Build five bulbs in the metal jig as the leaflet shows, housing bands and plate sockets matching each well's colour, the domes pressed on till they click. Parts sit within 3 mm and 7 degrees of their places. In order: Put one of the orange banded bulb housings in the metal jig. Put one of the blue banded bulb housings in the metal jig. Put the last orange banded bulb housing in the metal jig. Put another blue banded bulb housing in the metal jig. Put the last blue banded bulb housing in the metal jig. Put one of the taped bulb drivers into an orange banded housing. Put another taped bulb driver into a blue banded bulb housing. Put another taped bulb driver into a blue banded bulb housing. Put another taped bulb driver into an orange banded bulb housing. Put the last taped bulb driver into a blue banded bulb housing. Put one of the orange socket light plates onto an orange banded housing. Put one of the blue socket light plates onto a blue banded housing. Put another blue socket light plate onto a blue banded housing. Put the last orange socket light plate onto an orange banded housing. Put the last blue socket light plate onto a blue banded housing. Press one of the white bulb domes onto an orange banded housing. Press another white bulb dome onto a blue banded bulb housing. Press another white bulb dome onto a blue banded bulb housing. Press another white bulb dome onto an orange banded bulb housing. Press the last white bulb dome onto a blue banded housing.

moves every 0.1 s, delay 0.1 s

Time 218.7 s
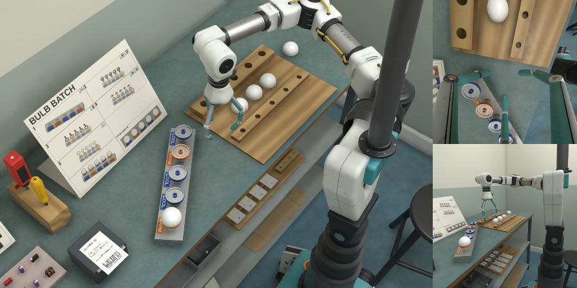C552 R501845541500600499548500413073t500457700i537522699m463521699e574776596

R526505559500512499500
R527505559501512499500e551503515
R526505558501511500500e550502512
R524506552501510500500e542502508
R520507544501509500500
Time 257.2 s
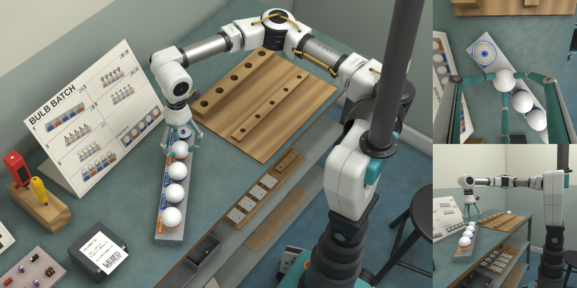C552 R469847518500600500534499406046t500470698i524514698m474515699e540777571

hold
R501495499
hold
R500498499
hold
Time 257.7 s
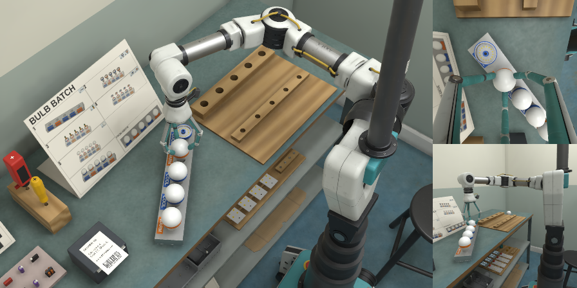C552 R469845518500600500534499406046t500470698i524514698m474515699e540776572

hold
R500502498
R500506498
R501508499
R501507499
R501504499
hold
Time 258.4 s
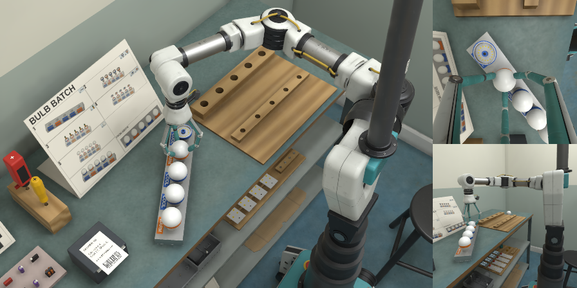C552 R469848518500600500534499406046t500470698i524514698m474515699e540777572

hold
Rt500514497i483490495m518489495
Rt500501500i500500501m500500501
Rt500499500i501500500m499500500
Rt500499500i501500500m499501500
Rt500498499i501501499m499501499
Rt500498500i502501500m498501500
